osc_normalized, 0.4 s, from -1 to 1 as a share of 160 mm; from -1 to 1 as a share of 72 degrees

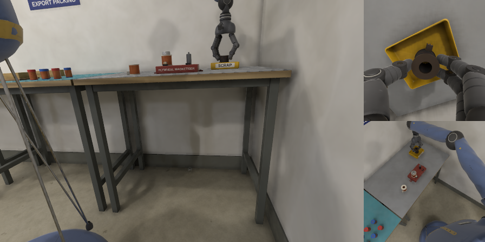R 1047 -48 867, 0 -1 -100, -12 99 -1, 43, tips 0 -33 176, 15 33 178, -15 32 177. Base. Camera 107 -602 845, 68 66 -31, 69 -73 -5

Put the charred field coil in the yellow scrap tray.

[-0.003, -0.001, -0.104, 0.000, 0.000, 0.000, 0.63, 0.000, 0.000, 0.000, 0.000, 0.000, 0.000, 0.000, 0.000, 0.000, 0.000, 0.000, 0.000]
